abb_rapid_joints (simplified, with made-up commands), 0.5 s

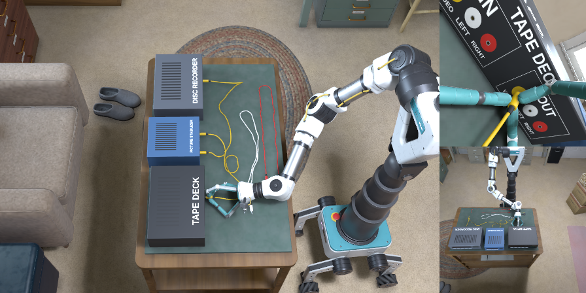R joints 33 14 -75 71 -40 -61 160, 718 -10 38, 94 -9 -33, 8 -88 47, 8, tips 0 -8 166, 12 8 165, -8 4 166. Torso joints 435. Base. Camera 778 775 1785, -7 -50 -86, -99 11 2
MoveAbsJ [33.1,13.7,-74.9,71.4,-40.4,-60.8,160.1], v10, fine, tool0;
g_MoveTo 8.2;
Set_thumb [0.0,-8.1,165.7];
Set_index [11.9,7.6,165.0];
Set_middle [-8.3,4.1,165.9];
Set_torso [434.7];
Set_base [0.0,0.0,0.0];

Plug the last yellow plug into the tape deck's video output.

MoveAbsJ [33.4,13.3,-74.6,70.0,-40.2,-60.0,160.2], v20, fine, tool0;
g_MoveTo 0.0;
Set_thumb [0.0,-0.6,161.5];
Set_index [-0.1,-0.4,161.0];
Set_middle [2.5,-1.2,160.4];
Set_base [0.0,0.1,0.0];
